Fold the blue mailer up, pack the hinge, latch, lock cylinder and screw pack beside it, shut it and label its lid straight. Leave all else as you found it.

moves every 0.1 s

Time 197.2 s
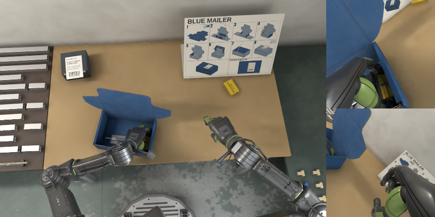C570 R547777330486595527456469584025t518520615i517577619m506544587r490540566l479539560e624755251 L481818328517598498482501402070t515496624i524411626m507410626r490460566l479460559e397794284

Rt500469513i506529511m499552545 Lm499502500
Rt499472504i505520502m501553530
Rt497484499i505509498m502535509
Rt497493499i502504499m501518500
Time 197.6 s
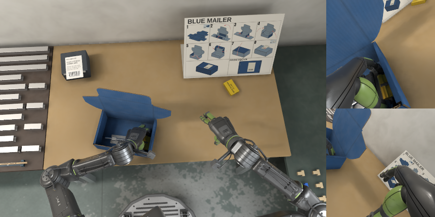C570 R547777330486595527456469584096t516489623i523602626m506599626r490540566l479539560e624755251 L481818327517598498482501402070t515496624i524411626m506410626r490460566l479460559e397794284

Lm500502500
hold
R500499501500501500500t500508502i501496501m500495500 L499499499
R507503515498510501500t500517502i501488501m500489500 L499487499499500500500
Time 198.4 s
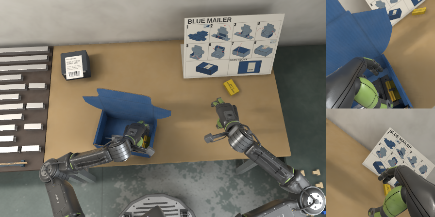C570 R556783348493597523494477597068t515505624i524588626m506588626r490540566l479539560e620758263 L480800327517599497481500402069t515496624i524411626m506411626r490460566l479460559e398786290

R519509541494529501500t500503500i500497500m500496500e482504537 L481458497503502501500
R519509540494530501500i499500500m500499500 L468466496506503501500
R519509540494530501500t500509500i499495500m500495499r500500498l500500499 L457474496508504502500
R519509541494529501500t500501500i500501500m500499500r501500500l501500500 L449481495510505502500
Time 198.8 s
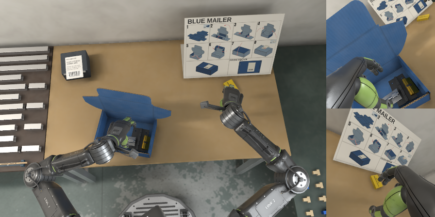C570 R566788366498599515537487592058t515512625i523586626m506584625r490540565l479539559e610760280 L465787326515599506476509403070t515496624i524411626m506411626r490460566l479460559e388778286

R520509541495529501500t500509499i500496499m500495499r500500499l500500499 L446483494511505502500
R520509541495529501500t500496499i501499499m500502500r500500501l500500501 L445485494511505502500
R520509541495529501500t500496500i500499500 L445485494510505502500
R519509538495525501500 L447486495510505503500
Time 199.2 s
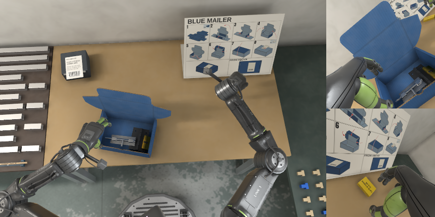C570 R574793384500600506573496569061t515510624i524585625m506585625r490540566l479539560e595761296 L441780325513597521468524408070t515496624i524411626m506411626r490460566l479460559e368772262

R517509533496522501500 L451487495509505503500
R515510528497519501500 L465490496507503502500
R512513523498515500500 L484494497
R509517517499510500500 L497498499
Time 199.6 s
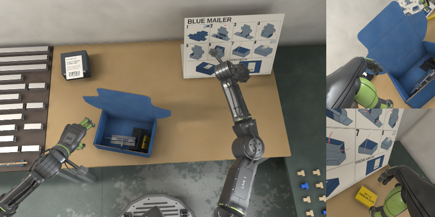C570 R580798395500600500588500548062t515509624i523585626m506586625r490540566l479539560e576758307 L428777324511595528464531412070t515496624i524411626m506411626r490460566l479460559e359763242

R505521509500505500500
R503517503500502500500
hold
hold
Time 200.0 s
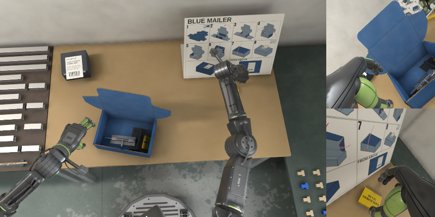C570 R581804397500600500589501545062t515509624i523585626m506586625r490540566l479539560e570760309 L429777324511595528464530412070t515496624i524411626m506411626r490460566l479460559e359763242

hold
hold
hold
R502509494
R504518490
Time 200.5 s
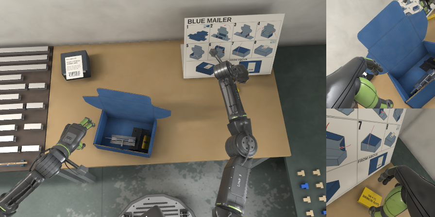C570 R581806396500600500589500545062t515509624i523585626m506586625r490540566l479539560e572761308 L428777324511595528465530412070t515496624i524411626m506411626r490460566l479460559e359763242

R506521491e515511492
R504519494
R501518496
R500516498
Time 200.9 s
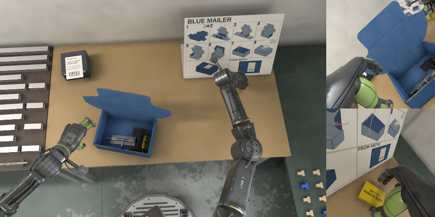C570 R583815393500600500589500545062t515509624i523585626m506586625r490540566l479539560e576766306 L429777324511595528464530412070t515496624i524411626m506411626r490460566l479460559e359764242

R500513499
R500510499
R501505499
hold
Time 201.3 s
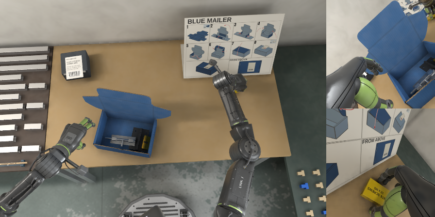C570 R583820393500600500589500545062t515509624i523585626m506586625r490540566l479539560e576768306 L429777324511595528465530412070t515496624i524411626m506411626r490460566l479460559e359764242

hold
R500499499
Rt500505500i500496500m500495500
hold
Rt500505500i500496500m500495500
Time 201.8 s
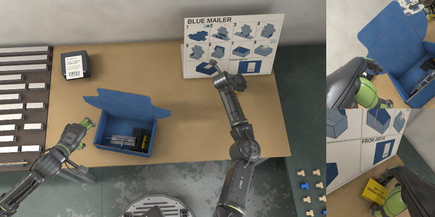C570 R583820393500600500589500545054t515513624i523582626m506581625r490540566l479539560e576768306 L429777324511595528465530412070t515496624i524411626m506411626r490460566l479460559e359764242

Rt500504500i500495500m500495500
Rt500504500i500495500m500495500
Rt500504500i500495500m500495500
Rt500504500i500495500m500495500
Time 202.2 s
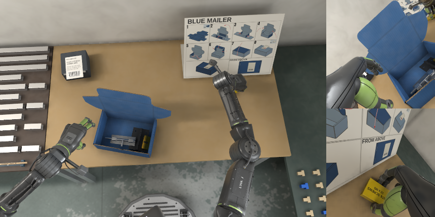C570 R583820393500600500589500545044t515517625i523576626m506576625r490540566l479539560e576768306 L429777324511595528465530412070t515496624i524411626m506411626r490460566l479460559e359764242

Rt500504500i500494500m500495500
Rt500499500i500498500m500501500
Rt500505499m500499499r500500499l500500499
Rt500510498i500497499m500497499r500500497l500500498
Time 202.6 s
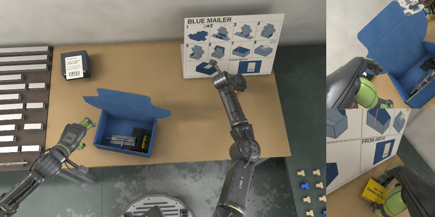C570 R583820393500600500589500545042t515517624i524574626m506575625r490540566l479539559e576768306 L429777324511595528465530412070t515496624i524411626m506411626r490460566l479460559e359764242

Rt501513498i500495499m500495499l501500497
Rm500494499r500500497
Ri499493499m500493499r500500497l501501497
Rr500500497
Rr500500497l500500498
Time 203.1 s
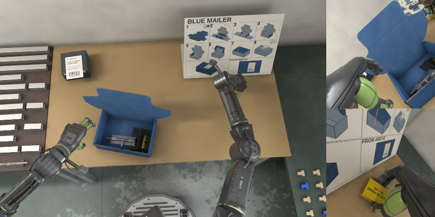C570 R583820393500600500589500545040t515518624i523574626m506574625r490540561l479540555e576768306 L429777324511595528465530412070t515496624i524411626m506411626r490460566l479460559e359764242

Rt501512498r500500497l500500498
hold
Rr500501498l500501498
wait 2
Rr499501499l500501499
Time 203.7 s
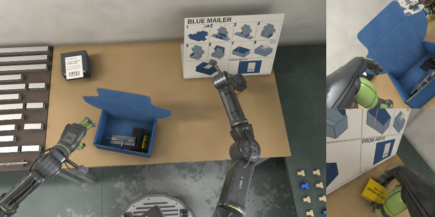C570 R583820393500600500589500545040t515518624i523573626m506574625r490541558l479541552e576768306 L429777324511595528465530412070t515496624i524411626m506411626r490460566l479460559e359764242

R501498498
hold
Rr500501499
R497491495501498500500
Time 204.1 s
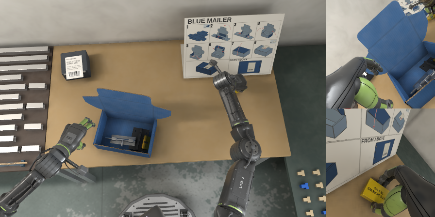C570 R583819393500600500589500546040t515518624i523573626m506574625r490542556l478542551e576768306 L429777324511595528465530412070t515496624i524411626m506411626r490460566l479460559e359764242

R491476487501496499500
R484469476501493498500
R477471467502489498500
R472478461502485498500e533496480
